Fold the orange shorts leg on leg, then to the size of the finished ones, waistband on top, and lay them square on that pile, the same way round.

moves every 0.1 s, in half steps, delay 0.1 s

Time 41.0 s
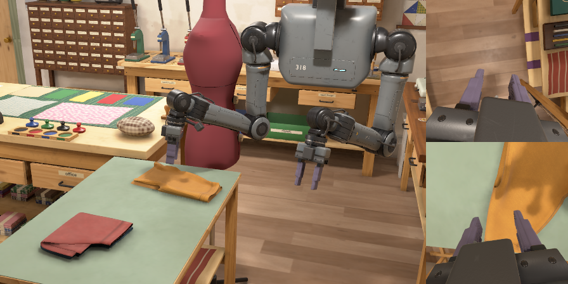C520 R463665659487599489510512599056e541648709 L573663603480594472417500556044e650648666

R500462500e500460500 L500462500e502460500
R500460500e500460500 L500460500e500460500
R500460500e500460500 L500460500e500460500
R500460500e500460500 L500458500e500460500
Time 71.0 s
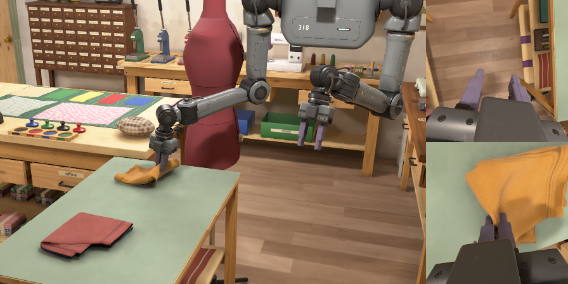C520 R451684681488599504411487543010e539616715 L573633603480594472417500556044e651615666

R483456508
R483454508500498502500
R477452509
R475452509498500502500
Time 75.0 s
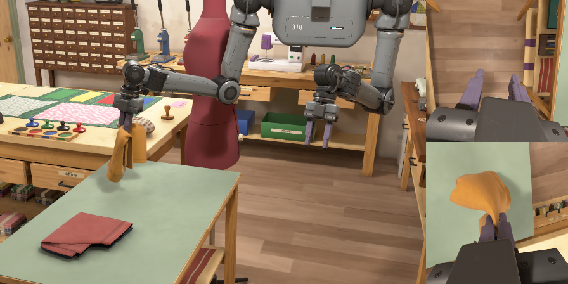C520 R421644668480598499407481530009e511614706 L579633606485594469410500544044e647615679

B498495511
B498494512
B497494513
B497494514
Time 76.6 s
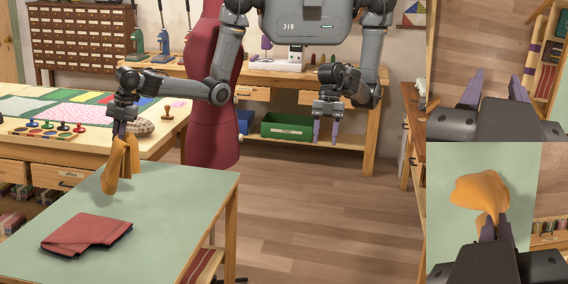C520 R419644642480598495403481512009e501614696 L587633611491594467404500526044e640615696

B497494515
B497494514
B497494513
B497494512
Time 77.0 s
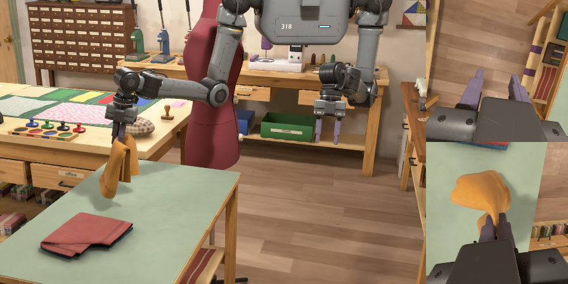C520 R420644636481598494402481508009e499614694 L589633613492594467402500522044e638615700

B498495511
B498496510
B498496508
B499497507
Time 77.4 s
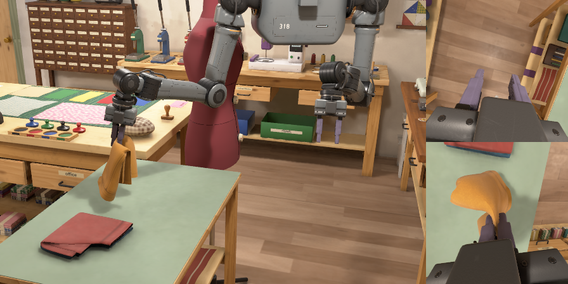C520 R421644632481598493402481504009e498614692 L590633614493594466402500519044e636615703

B499498506
B499498504
B499499503
hold
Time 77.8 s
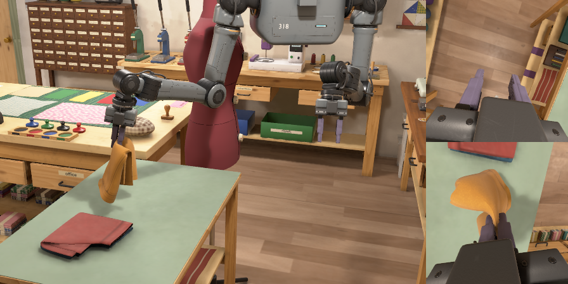C520 R421644630481598493402481503009e497614691 L590633615494594466401500517044e635615704

hold
hold
hold
hold
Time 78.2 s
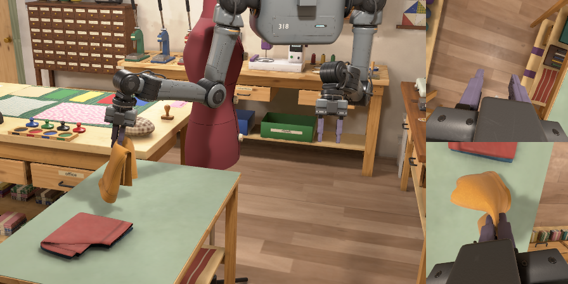C520 R421644629481598493402481503009e497614691 L591633615494594466401500517044e635615704

hold
hold
hold
hold
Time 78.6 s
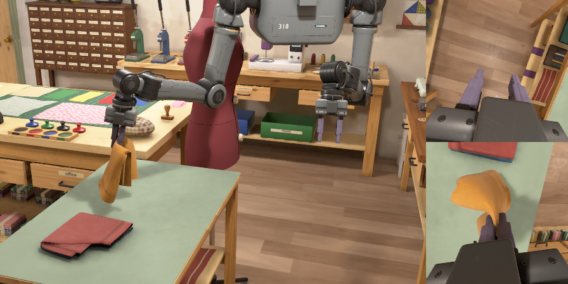C520 R421644629481598493402481503009e497614691 L591633615494594466401500517044e635615704

hold
hold
hold
hold
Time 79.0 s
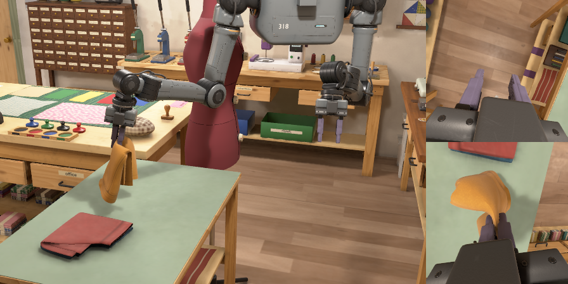C520 R421644629481598493402481503009e497614691 L591633615494594466401500517044e635615704

hold
hold
hold
hold
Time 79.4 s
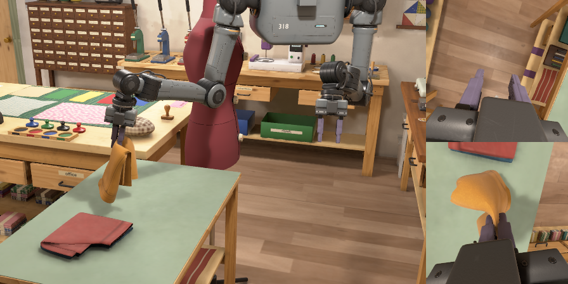C520 R421644629481598493402481503009e497614691 L591633615494594466401500517044e635615704

hold
hold
hold
hold
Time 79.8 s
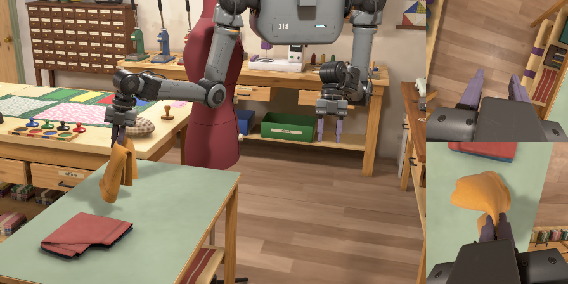C520 R421644629481598493402481503009e497614691 L591633615494594466401500517044e635615704

B500500501
B501500504
B501499506
B501499508
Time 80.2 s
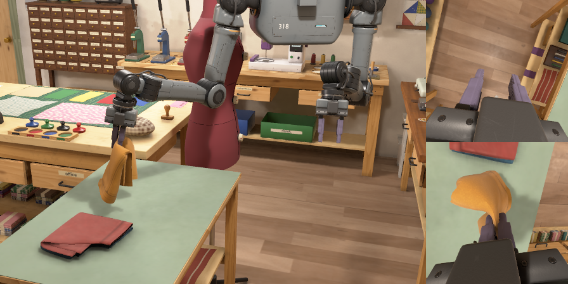C520 R422644627481598493402481502009e497614690 L592633614494594466401500516044e635615704

B501499510
B502499512
B502499513
B502499514
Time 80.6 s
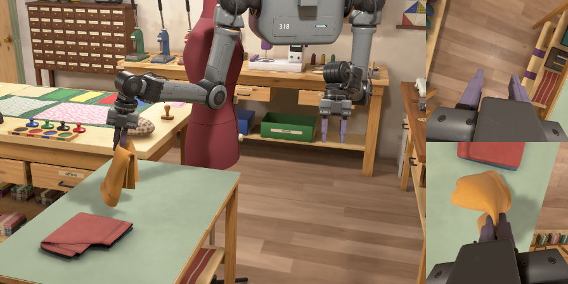C520 R425644621481598492402481498009e498614687 L595633614495594466401500512044e635615706

B502499515
B502499516
B502498516
B502498517
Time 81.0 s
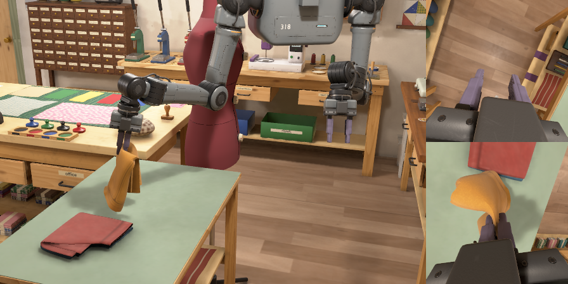C520 R429644613482598491402481493008e499614682 L599633614497594466400500508044e635615708

B502499517
B503499516
B503499515
B502499514
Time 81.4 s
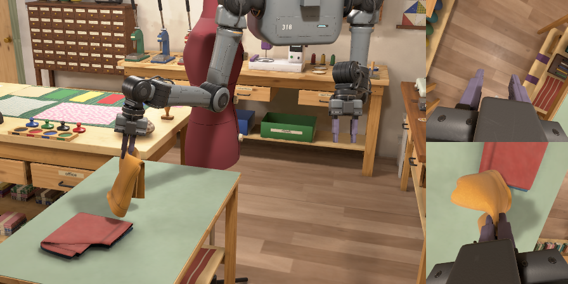C520 R434644604482598490402481488008e500614677 L604633614499594466400500502044e635615710

B501499513
B501499511
B501499509
B501499508
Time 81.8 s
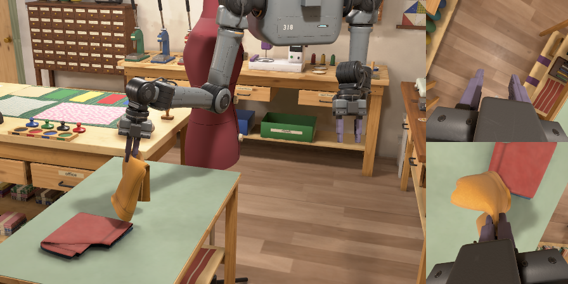C520 R438644599483598490403481485008e501614673 L607633615500594466400500499044e635615711

B501499506
B501500503
hold
hold
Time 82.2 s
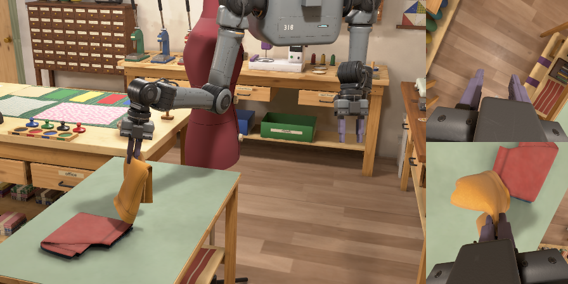C520 R439644597483598489403481484008e502614672 L608633615500594466400500498044e635615711

hold
hold
hold
hold
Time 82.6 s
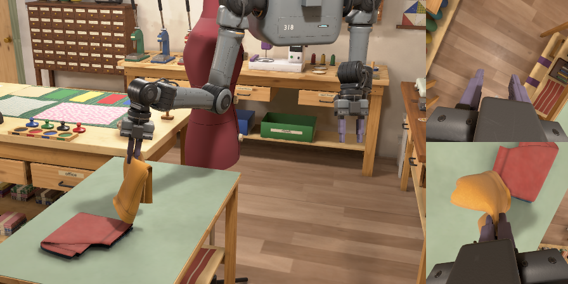C520 R439644597483598489403481484008e502614672 L608633615500594466400500498044e635615711

hold
hold
hold
hold
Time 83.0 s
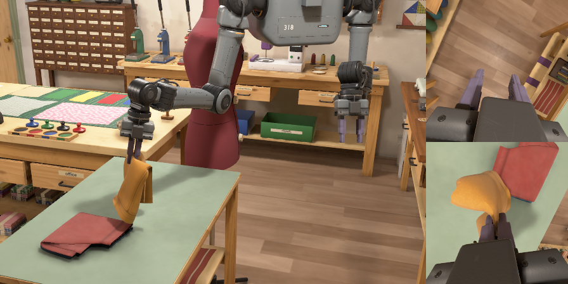C520 R439644597483598489403481484008e502614672 L608633615500594466400500498044e635615711

hold
hold
hold
hold
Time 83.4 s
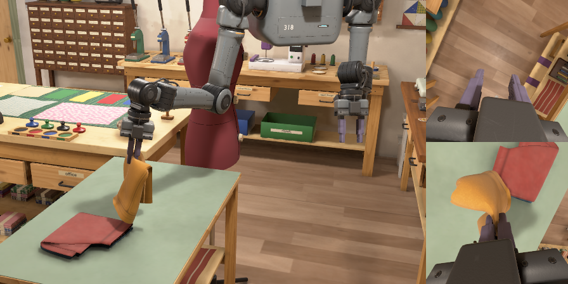C520 R439644597483598489403481484008e502614672 L608633615500594466400500498044e635615711

hold
hold
hold
hold
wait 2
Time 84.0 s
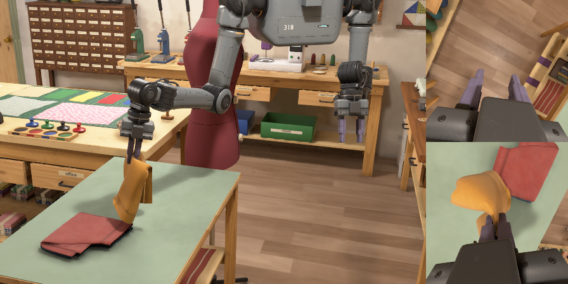C520 R439644597483598489403481484008e502614672 L608633615500594466400500498044e635615711

R499496486498506498500
R499494469495514497500
R498492453493514497500
R498490445493514497500
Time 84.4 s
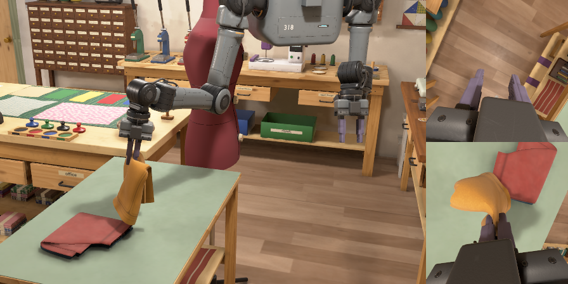C520 R439643591483598488402482492008e500612668 L608633615500594466400500498044e635615711

R499490449493514497500
R499490457493514497500
R500494463493516497500
R499494466493518495500
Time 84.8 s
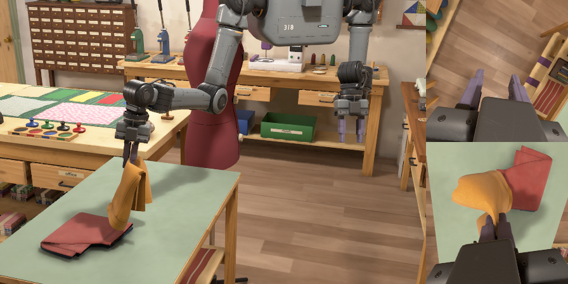C520 R439642581484598485401485504008e498610661 L608633615501594466400500498044e635615711

R499494469493524495500
R500492471492532493500
R498494474492534493500
R499496476492534493500
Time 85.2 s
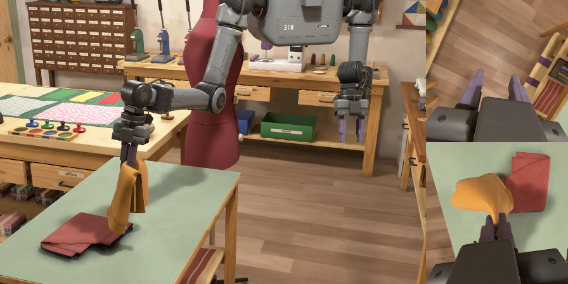C520 R438640574485597483404490527008e496608655 L608633615501594466400500498044e635615711

R500496480492534493504
R500496482492534493500
R500496484494534493500
R499496486494534491500
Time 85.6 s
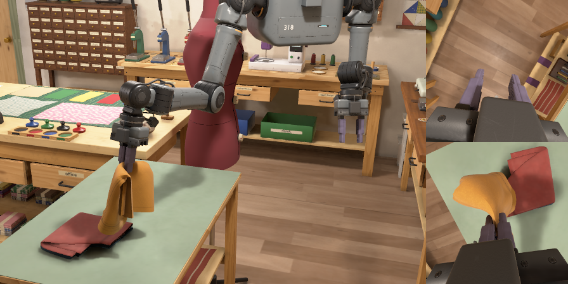C520 R438640570485597482414497552008e495607652 L608633615501594466400500498044e635615711

R497496488494534493500
R500498492494534493500
R501498496494534493500
R500500498494534493500
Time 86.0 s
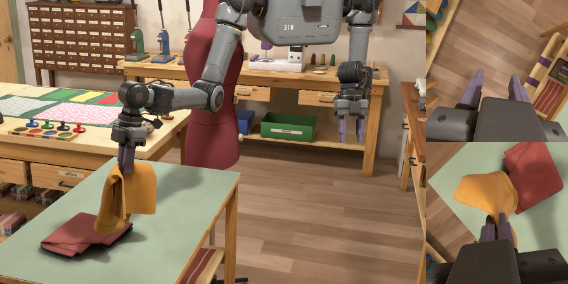C520 R438639568486597481431504572008e495605649 L608633615501594466400500498044e635615711

R500500498494536493500
R500498498494536493500
R500498500497534495500
R500498500497534495500
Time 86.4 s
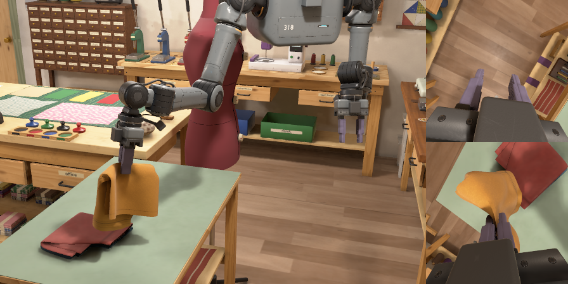C520 R438639568486597482456511589008e494605648 L608633615500594466400500498044e635615711

R500500500494534493500
R500500500494534493500
R500500500494534493500
R500498500494534493500
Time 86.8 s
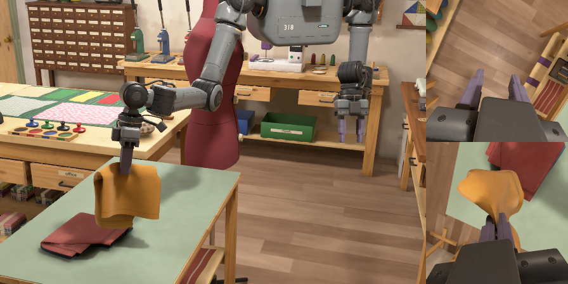C520 R438639568486597481482517597008e494604647 L608633615500594466400500498044e635615711

R500498500496534493500
R500500500497532495500
R500500500497520497500
hold
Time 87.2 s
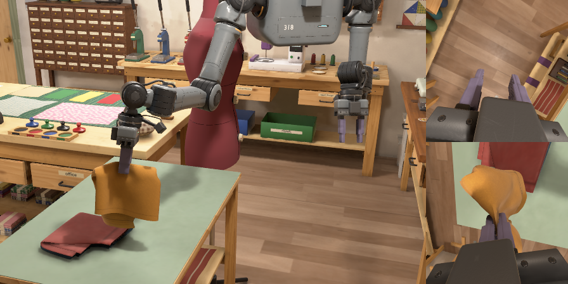C520 R438639568486597481501519598008e493603646 L608633615500594466400500498044e635615711

hold
hold
hold
R500498498
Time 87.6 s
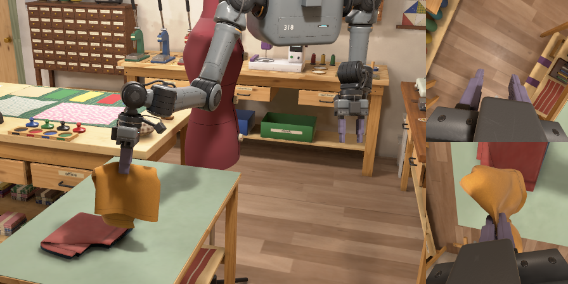C520 R438639568486597481501519598008e493603646 L608633615500594466400500498044e635615711

R500498498500504500500
R498498498500508500500
R498498498502512500500
R498498498502518498500
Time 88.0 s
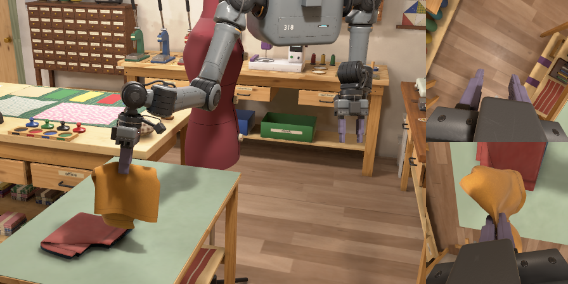C520 R438639568485597483507518598008e492603646 L608633615501594466400500498044e635615711

R497496497502522498500e490496502
R497498497502524498500
R497498497502530498500e487494499
R497496495503534497500
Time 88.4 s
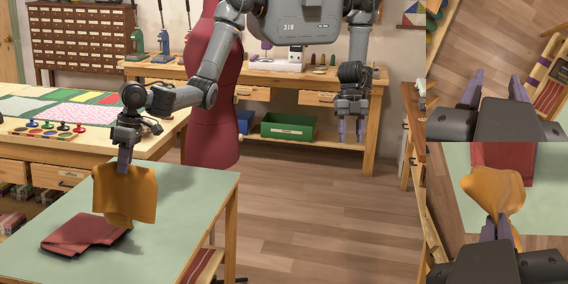C520 R437639567484598488529516594008e489601645 L608633615501594466400500498044e635615711

R497496497503536495500e485492497
R497494497501540496500
R498496498501544496500e490492494
R497494495501546494500e492492493
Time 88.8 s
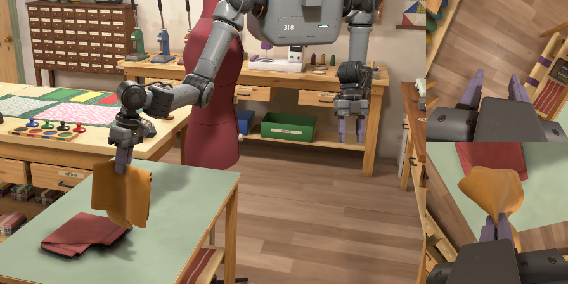C520 R437638566485599494554514583008e486599644 L608633615500594466400500498044e635615711

R497496497501548494500
R497496497501552494500e494490489
R499494496501552494500
R500494498501552494500e497492488
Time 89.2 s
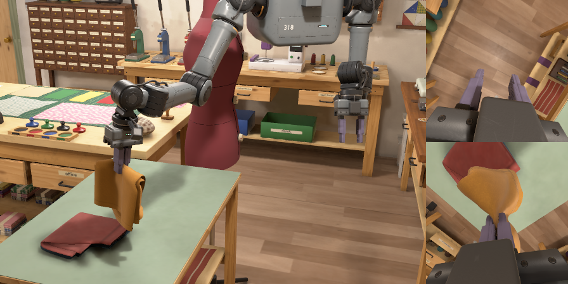C520 R436637565488599500582509556008e485597641 L608633615500594466400500498044e635615711

R497494497499554494500
R498496498497554495500e502496491
R500494498497552495504
R502496500499548494500e505498493
